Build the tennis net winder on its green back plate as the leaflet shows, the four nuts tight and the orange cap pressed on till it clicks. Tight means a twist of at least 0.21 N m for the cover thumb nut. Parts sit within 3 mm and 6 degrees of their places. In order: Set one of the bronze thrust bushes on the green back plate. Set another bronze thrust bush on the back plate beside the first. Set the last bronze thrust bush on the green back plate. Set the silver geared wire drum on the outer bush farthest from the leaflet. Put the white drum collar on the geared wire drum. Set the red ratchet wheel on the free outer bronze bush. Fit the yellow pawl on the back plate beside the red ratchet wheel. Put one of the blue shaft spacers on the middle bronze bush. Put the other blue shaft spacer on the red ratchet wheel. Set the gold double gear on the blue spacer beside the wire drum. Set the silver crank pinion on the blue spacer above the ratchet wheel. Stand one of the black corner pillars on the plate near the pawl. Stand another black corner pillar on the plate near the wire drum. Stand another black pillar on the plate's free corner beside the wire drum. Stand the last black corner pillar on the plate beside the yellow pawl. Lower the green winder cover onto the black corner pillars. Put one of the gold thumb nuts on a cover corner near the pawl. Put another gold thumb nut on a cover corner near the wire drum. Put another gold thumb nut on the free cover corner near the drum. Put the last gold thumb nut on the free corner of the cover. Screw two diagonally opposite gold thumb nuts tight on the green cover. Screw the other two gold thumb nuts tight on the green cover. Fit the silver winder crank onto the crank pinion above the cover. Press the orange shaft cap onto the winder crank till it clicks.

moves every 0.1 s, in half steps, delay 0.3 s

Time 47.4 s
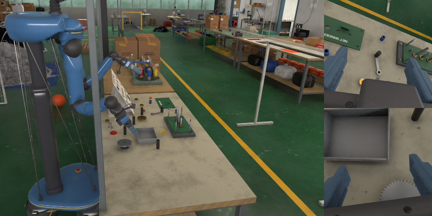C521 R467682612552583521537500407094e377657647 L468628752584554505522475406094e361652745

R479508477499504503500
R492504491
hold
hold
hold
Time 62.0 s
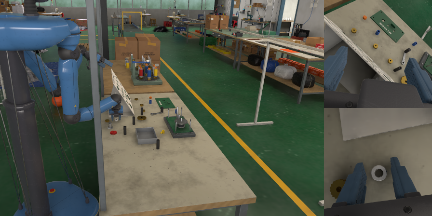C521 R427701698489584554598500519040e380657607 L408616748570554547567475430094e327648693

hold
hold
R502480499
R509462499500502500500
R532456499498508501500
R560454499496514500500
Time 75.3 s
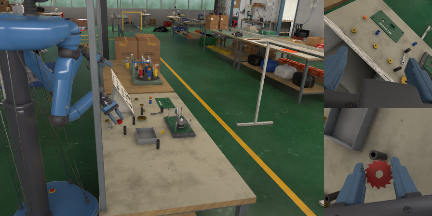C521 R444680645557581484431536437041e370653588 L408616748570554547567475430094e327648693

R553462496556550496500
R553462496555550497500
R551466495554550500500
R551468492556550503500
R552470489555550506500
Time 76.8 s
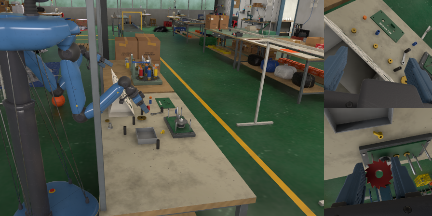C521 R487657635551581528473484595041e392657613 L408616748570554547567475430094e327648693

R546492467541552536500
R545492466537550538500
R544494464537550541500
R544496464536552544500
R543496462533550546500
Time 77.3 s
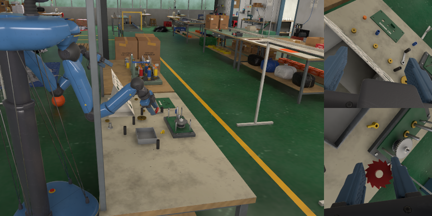C521 R500654626540582540530447579041e410653610 L408616748570554547567475430094e327648693

R544496461530550545500
R544498461528550546500
R542498461526550550500
R542496461524548551500
R539496464521544546500
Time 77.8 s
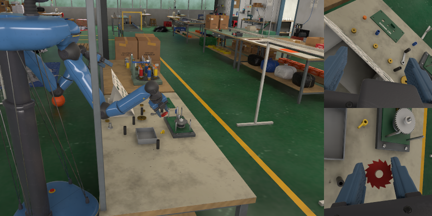C521 R512653616526582551582453533041e428645602 L408616748570554547567475430094e327648693

R533498470517538539500
R525498475512528530500
R516496483506520522500
R508496493502510511500
R502498499
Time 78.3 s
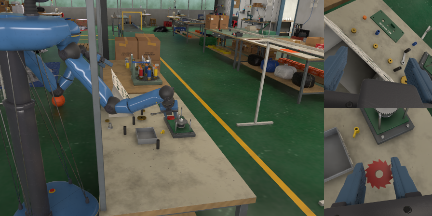C521 R523653606513579560599492489041e442634594 L408616748570554547567475430094e327648693

R498500501500500500500
hold
B501500501
B504500504
R500498500 B510501510
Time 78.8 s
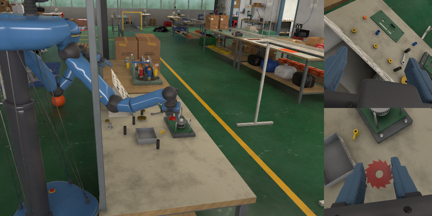C521 R524653605511579561598499482041e445631592 L408616748570554547567475430094e327648693

B517502517
R501500506500500500500 B523502524
B528502529
B532503533
B534503535
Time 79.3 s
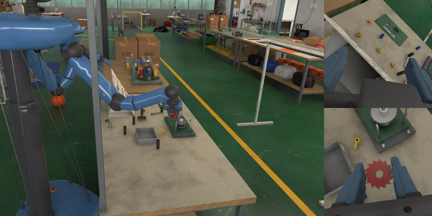C521 R527653617509578561599499486041e448631599 L405615755568554550570475433094e327648697

B534503535
B533503534
B530503532
B526503529
B521502523
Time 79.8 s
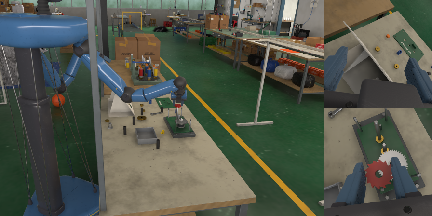C521 R535653660501578562600500499041e458631631 L396616781561554558578475442094e326648712

B516501516
B509500509
hold
hold
hold
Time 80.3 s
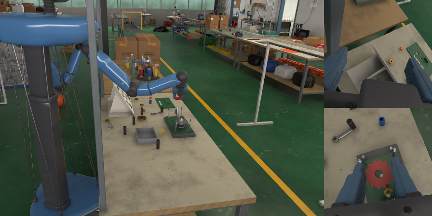C521 R536653689495579562600499508041e463631655 L387616798555554563583475449094e323648724

hold
hold
hold
hold
hold
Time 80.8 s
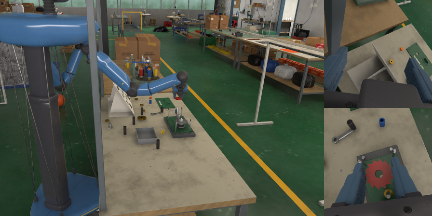C521 R536653689495578562600499508041e463631656 L387615797555554563583475450094e323648724

hold
R499514498
R499530498
R500542496500502500500
R501544495
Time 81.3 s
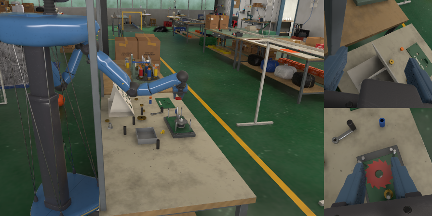C521 R537653689495578562600499508041e463631657 L387615798555554563583475450094e323648724

R500540496
R498532497500502500500
R499518498
hold
hold
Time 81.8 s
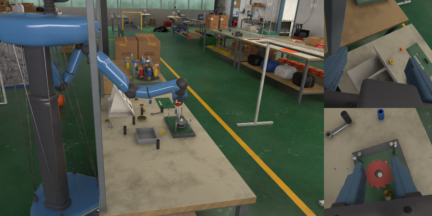C521 R536665688496578562600500507041e461633656 L387616798555554563583475450094e323648724

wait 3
R501498497
hold
R500498500
hold
hold
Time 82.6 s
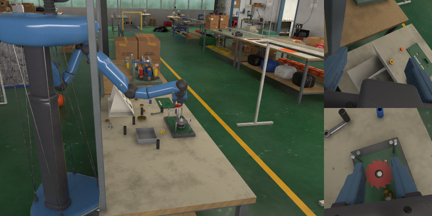C521 R537666688496578562600500507041e460633656 L387616798555554563583475450094e323648724

R498500501
R499502503
R499506503
R498510501
R499518498
R499528498
R500540500
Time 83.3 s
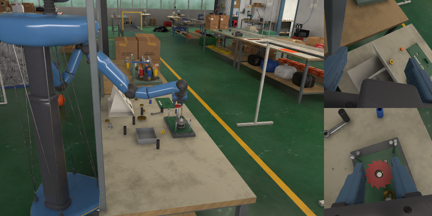C521 R537667688496578562600500507041e460634656 L387616798555554563583475450094e323648724

R500550500
R498554501
R497556499500500500500
R499554498
R500548500
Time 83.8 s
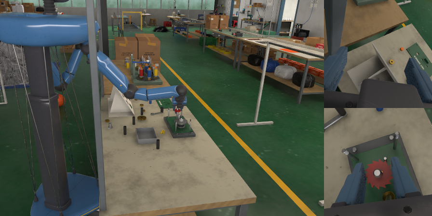C521 R537676688496578562600500507041e459634656 L387616798555554563583475450094e323648724

R500534500
R499520498
R499508498
hold
R500500500
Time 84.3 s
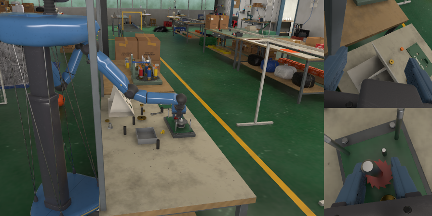C521 R536690688496578562600500507041e460634656 L387616798555554563583475450094e323648724

hold
R500500500500500500514
R500500500500500500507
hold
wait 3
R498496501
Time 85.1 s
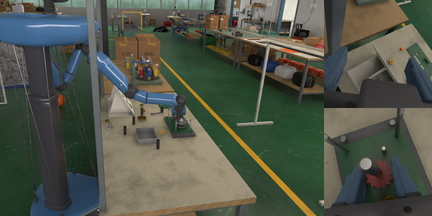C521 R536691688496578562600500507046e460634656 L387616798555554563583475450094e323648724

R498480501
R500460500
R500436500
R500416500500498500500
R499408498498494497500
R499412494498488489500
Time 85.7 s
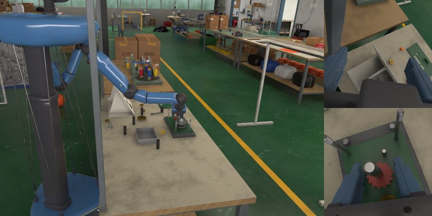C521 R536687688496578562600500507048e459634656 L387616798555554563583475450094e323648724

R492444484495472473500
R487478475489456455492
R486496473486450450500
R488498472485448448500
R487500471484446451500
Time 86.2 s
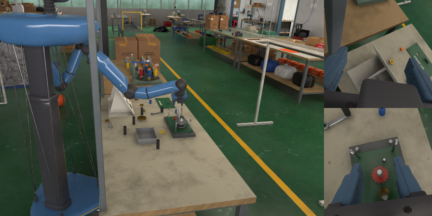C521 R536666687498580559598489518048e459635656 L387616798555554563583475450094e323648724

R485502472481444453500
R486506473478442457500
R486510473476442461500
R483514473475440463500
R481518472476438468500
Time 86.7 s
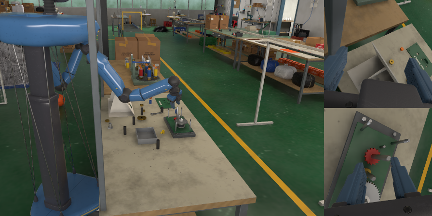C521 R532665679511587548561456565040e450641656 L387616798555554563583475450094e323648724

R482520471473436472500
R481524472471434475500
R479526473471432480500
R479530473473432483500
R479532473474432488500
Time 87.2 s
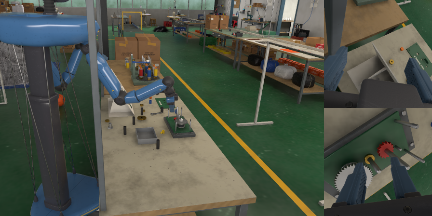C521 R527669671517592535498465594040e443645656 L387616798555554563583475450094e323648724

R478534471475430490500
R478534471474428492500
R478534471476430496500
R477536474477430500500
R477536474478430502500
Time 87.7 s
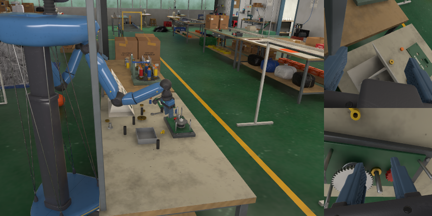C521 R521678663512597521436492576040e439648657 L387616798555554563583475450094e323648724

R479534477482436504500
R481530481486446504500
R486522485489458505500
R490516487491470505500
R496508493497484502500
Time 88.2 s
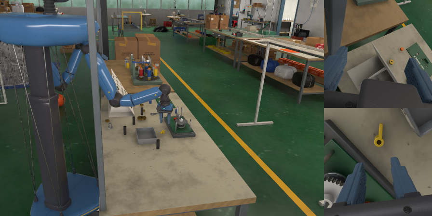C521 R515688656504600506402502521040e436649658 L387616798555554563583475450094e323648724

hold
R498500501500500500500
hold
R500498500
hold
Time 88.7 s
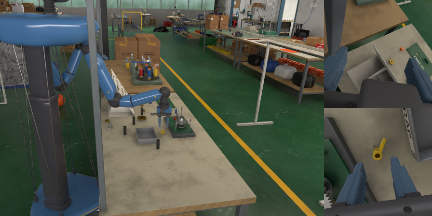C521 R513692654500600500400500497040e435650658 L387616798555554563583475450094e323648724

R499506498500500500494
R499518498
R500530500
R500536500
R500534500
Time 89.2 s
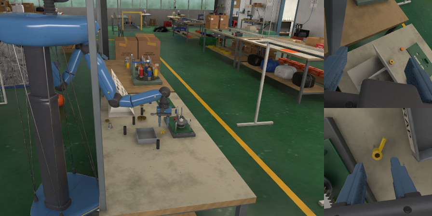C521 R513692654500600500400500497040e435650658 L387616798555554563583475450094e323648724

R500526500
R499516498
R499506498
hold
R500500500500502500466
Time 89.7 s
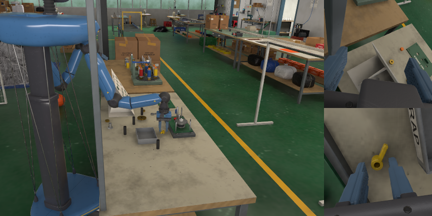C521 R513701654500600500400500497034e433650658 L387616798555554563583475450094e323648724

hold
hold
hold
hold
hold
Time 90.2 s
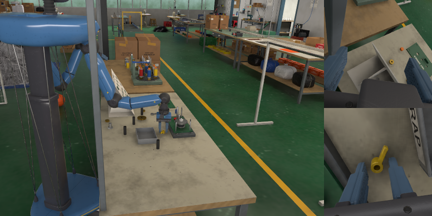C521 R513702654500600500400500497034e433650658 L387616798555554563583475450094e323648724

hold
hold
R500478500
R501456502
R506434510500498496500
R514420522501498490500
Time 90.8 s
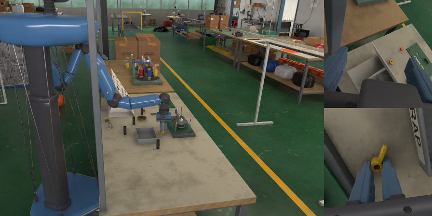C521 R513702654500600500400500497016e433650658 L387616798555554563583475450094e323648724

R523412538504498484500
R532412553505498478500
R538418563505496474500
R543424570506496471500
R543428574507498470500
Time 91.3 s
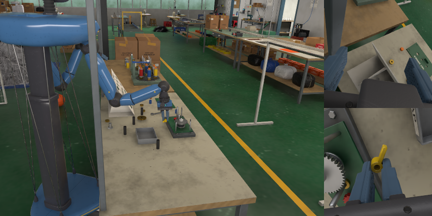C521 R517681660510599502401510496016e435650659 L387616798555554563583475450094e323648724

R542430577508498471500
R540436581512498477500
R540442585514498480500
R543456591514502489500
R546472591515506498500
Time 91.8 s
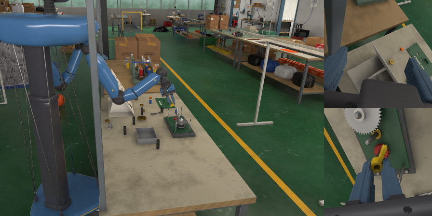C521 R528661680536593508407536495016e439648665 L387616798555554563583475450094e323648724

R545498578513512511500
R541520559511518522500
R528532534506520529500
R516536514502522529500
R505534497499524529500
